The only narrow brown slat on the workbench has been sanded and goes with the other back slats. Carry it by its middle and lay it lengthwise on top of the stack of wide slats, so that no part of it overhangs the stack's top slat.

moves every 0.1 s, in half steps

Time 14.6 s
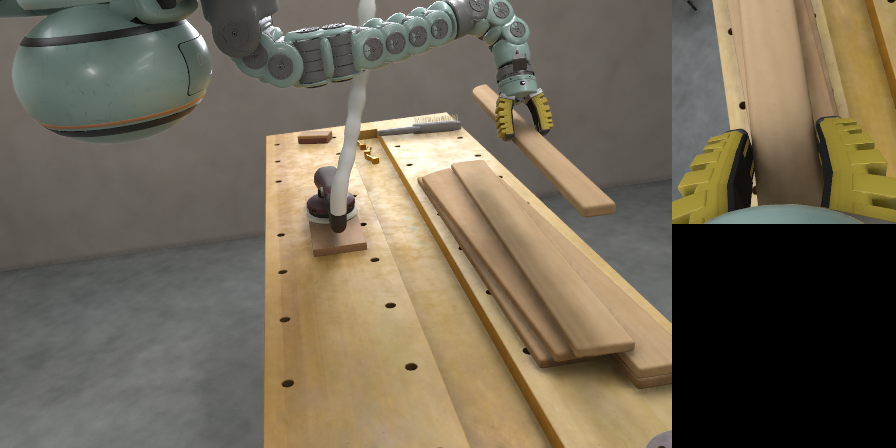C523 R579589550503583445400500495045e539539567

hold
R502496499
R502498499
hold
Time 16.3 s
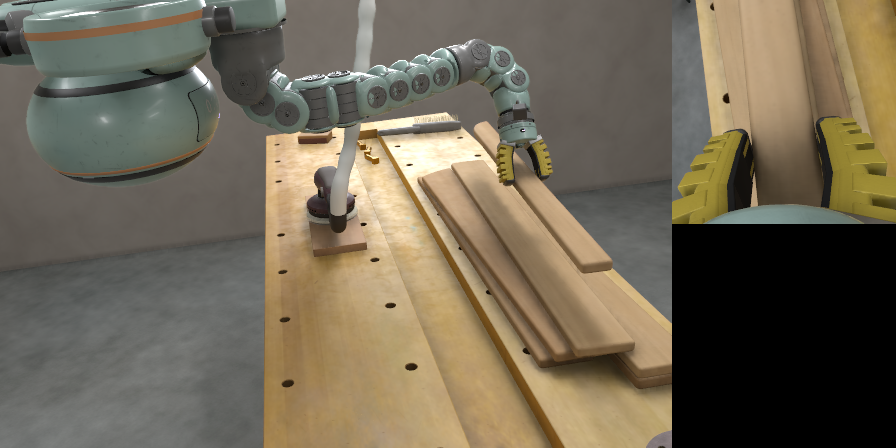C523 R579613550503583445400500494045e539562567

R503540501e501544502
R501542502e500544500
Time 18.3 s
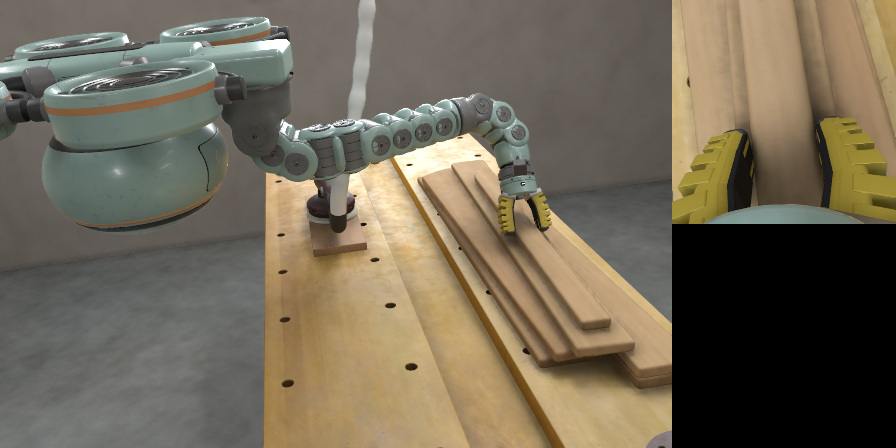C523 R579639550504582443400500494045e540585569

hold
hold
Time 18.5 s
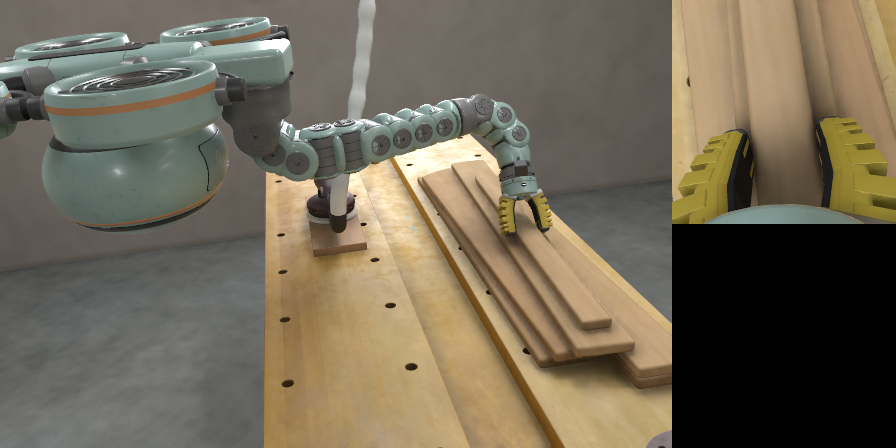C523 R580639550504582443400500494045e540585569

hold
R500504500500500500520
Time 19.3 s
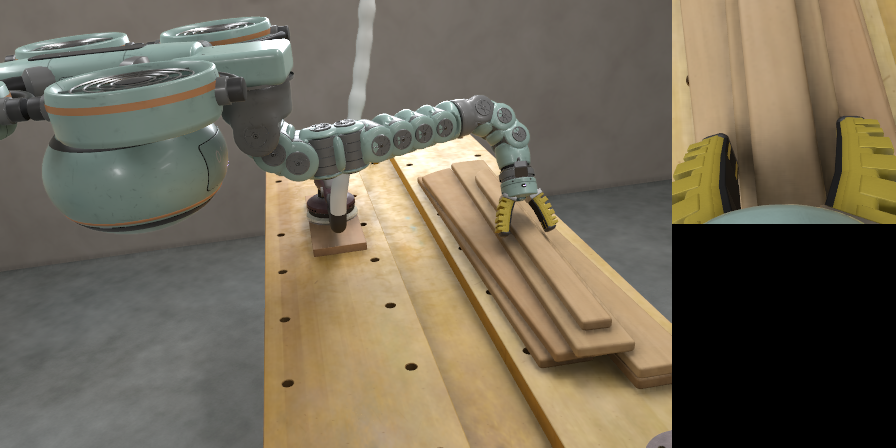C523 R580640550504582443400500494065e540586569

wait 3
R498502501
hold
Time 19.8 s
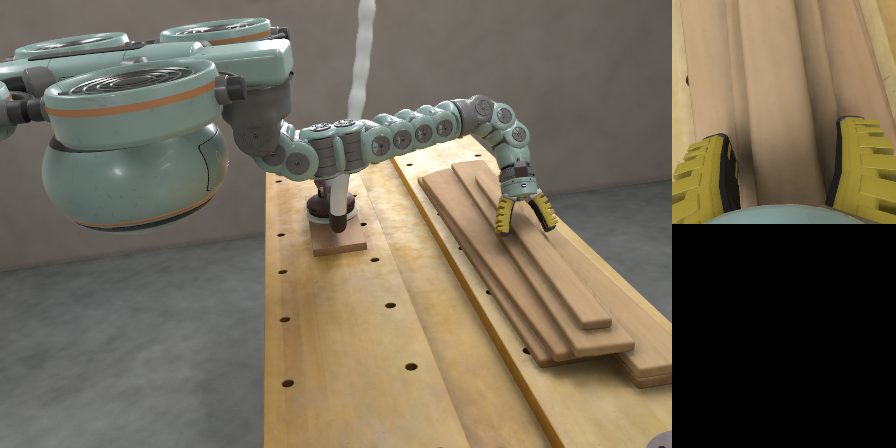C523 R580640550504582443400500494065e540586569

hold
hold
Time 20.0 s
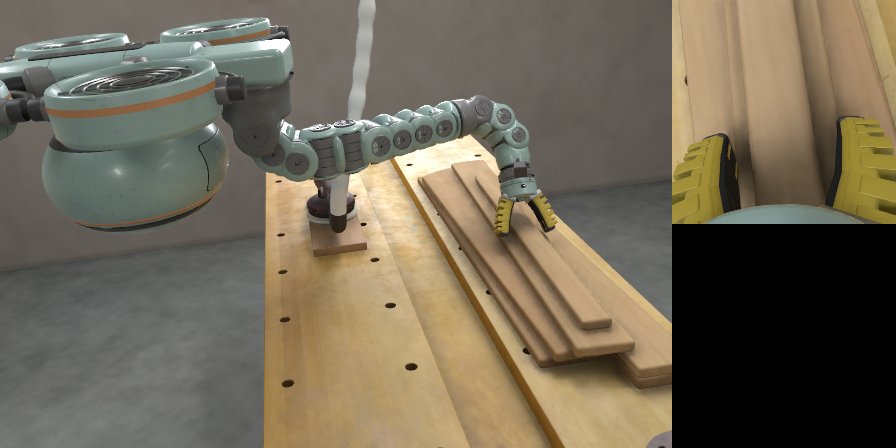C523 R580640550504582443400500494065e540586569

R500488500500500500522
R500474500
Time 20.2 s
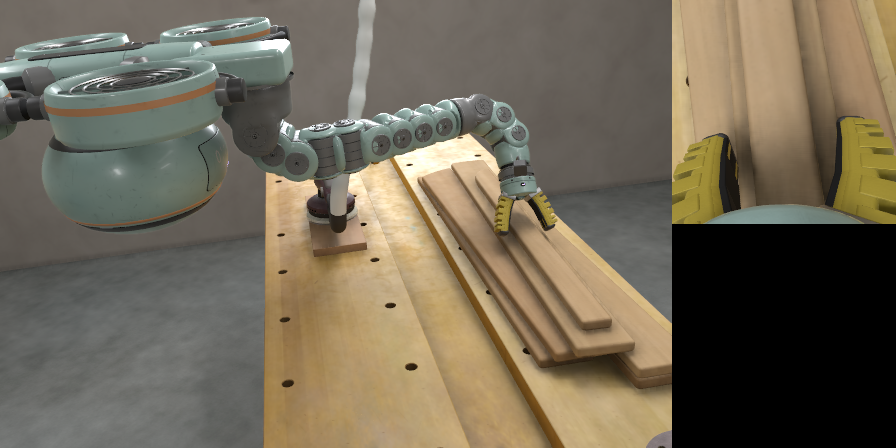C523 R579638550504582443400500494065e540585569

R501452502
R502432504
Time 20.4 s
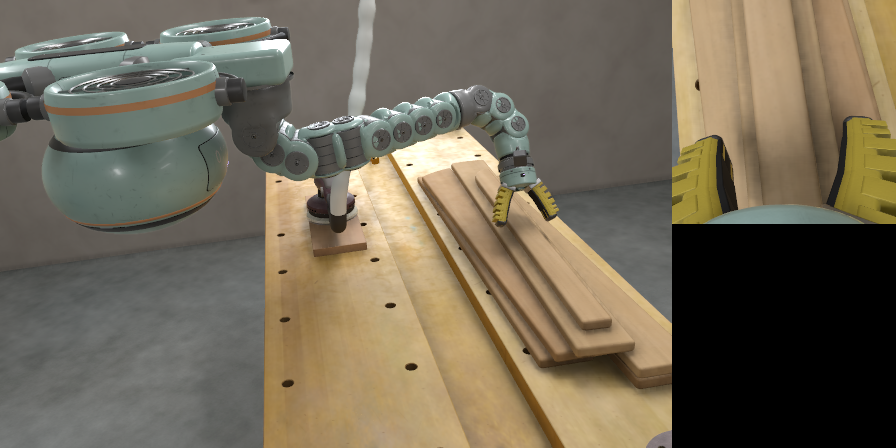C523 R580632550504582443400500494073e539581569

R502420504
R501420506
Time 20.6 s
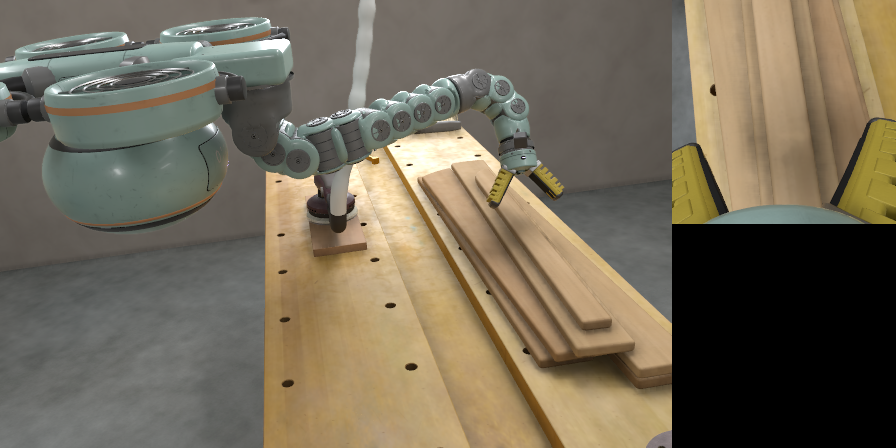C523 R580623551504582443400500494087e539575569

R501438506
R502464504
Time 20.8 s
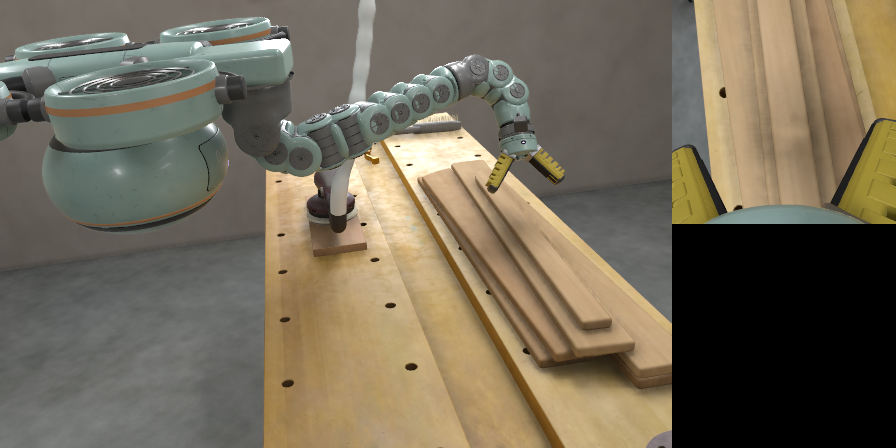C523 R580617551504582443400500494087e539570570

R500484500
hold
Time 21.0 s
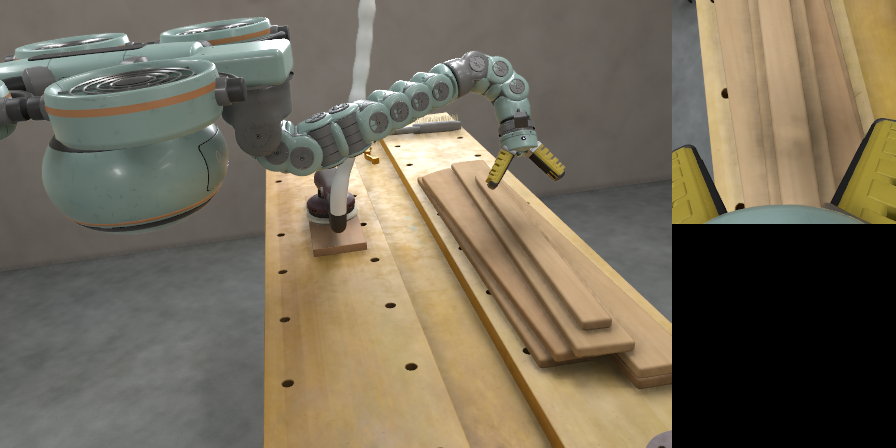C523 R580616551504582443400500494087e539569571

hold
hold
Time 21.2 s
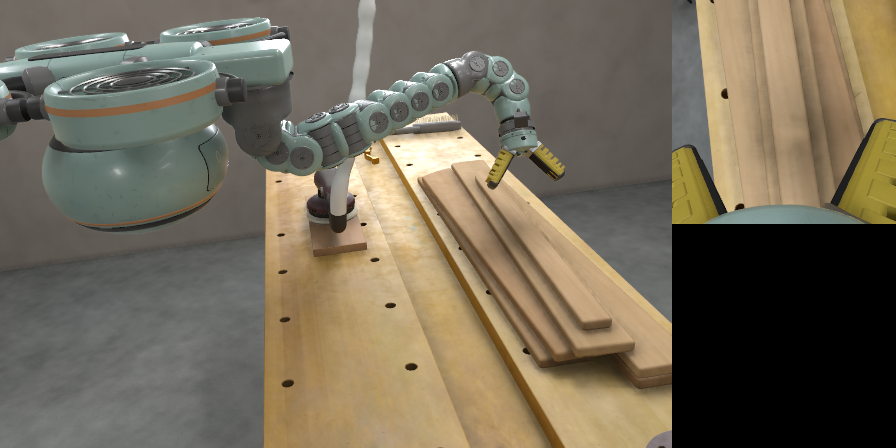C523 R580616551504582443400500494087e539569571

hold
R500500500
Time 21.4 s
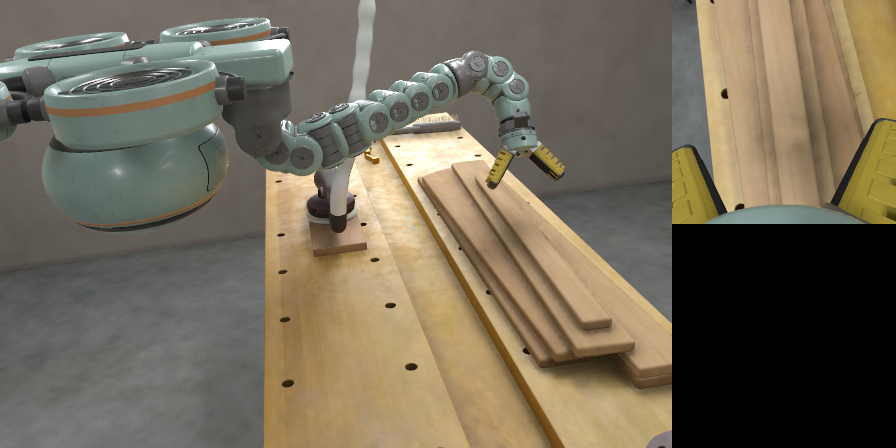C523 R580616551504582443400500494087e539569571

hold
hold
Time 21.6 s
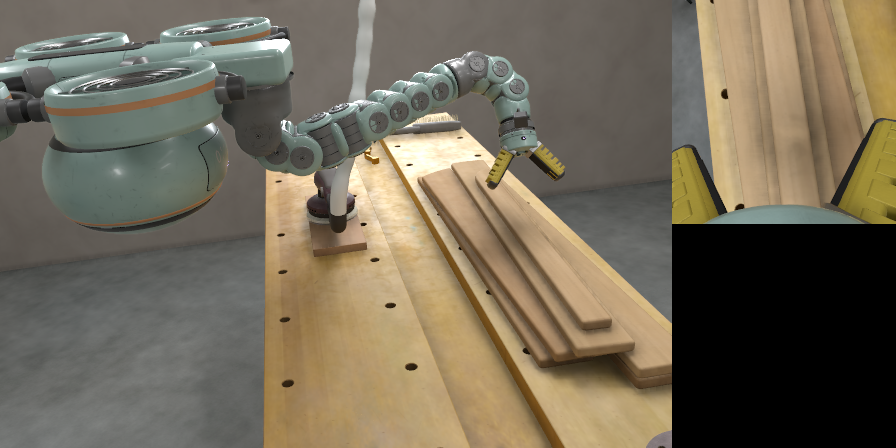C523 R580616551504582443400500494087e539569571

hold
hold
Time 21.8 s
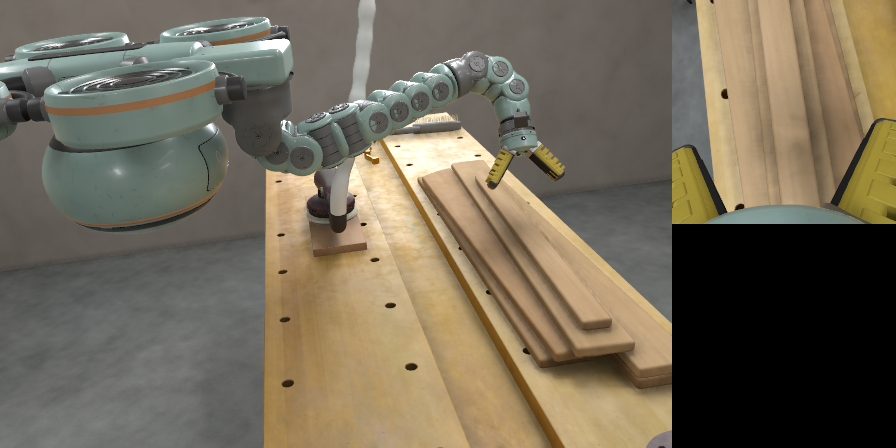C523 R580616551504582443400500494087e539569571

done
